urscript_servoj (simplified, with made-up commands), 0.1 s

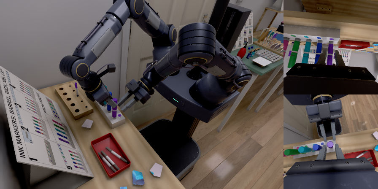R joints -21 63 -11 59 5 93 27, 485 -36 139, -54 9 -84, 15 99 0, 28. L joints -17 64 29 125 -132 79 141, 437 -32 91, 82 -5 -58, 6 100 0, 28. Torso joints 530. Base. Camera 760 401 631, -54 -54 -65, -77 62 12
right: servoj([-0.3631, 1.0933, -0.1840, 1.0385, 0.0819, 1.6316, 0.4629])
right: rq_move(190)
left: servoj([-0.2995, 1.1237, 0.5002, 2.1859, -2.3040, 1.3763, 2.4616])
left: rq_move(190)
set_torso([0.530])
set_base([0.000, 0.000, 0.0000])

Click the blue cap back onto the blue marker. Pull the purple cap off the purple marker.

right: servoj([-0.3483, 1.1327, -0.1834, 1.0516, 0.0795, 1.5761, 0.4507])
left: servoj([-0.2744, 1.1636, 0.4596, 2.1235, -2.3724, 1.3381, 2.4480])
set_base([0.000, 0.000, 0.0005])
